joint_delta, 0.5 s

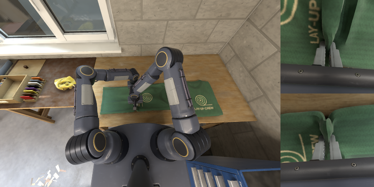R joints -20 71 9 103 -64 30 84, 375 20 784, 0 0 -100, -4 100 0, 8. L joints 10 84 41 78 -80 62 -114, 518 25 782, 0 0 -100, -5 100 0, 7. Torso joints 588. Base. Head -2 61. Camera 40 -2 1584, 48 -2 -88, -4 -100 0

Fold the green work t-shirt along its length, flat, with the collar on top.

R506457527521523532482497 L498468519520517523502497 T501 B500500500 E500500
